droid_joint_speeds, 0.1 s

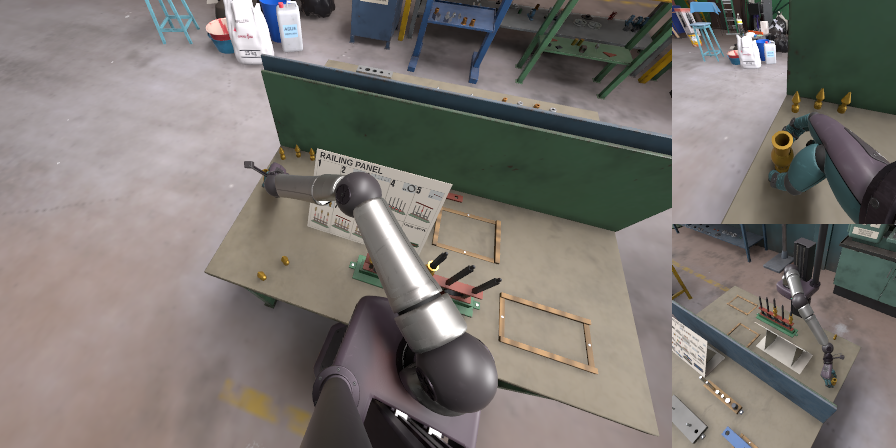R joints -48 87 35 46 71 -29 -44, 452 693 47, -6 57 -82, 99 11 0, 47, tips 15 15 124, 24 78 125, 7 78 125, -10 40 66, -21 39 60. Torso joints 728. Base. Head 25 62. Camera 1 184 834, 43 19 -88, 42 -91 0

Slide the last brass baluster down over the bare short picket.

[0.00, 0.00, 0.00, 0.00, 0.00, 0.00, 0.00, 0.59, 0.001, 0.016, 0.001, 0.000, -0.024, 0.000, 0.000, -0.025, 0.000, 0.000, 0.000, 0.000, 0.000, 0.000, 0.000, 0.000, 0.000, 0.000, 0.00, 0.00, 0.00]
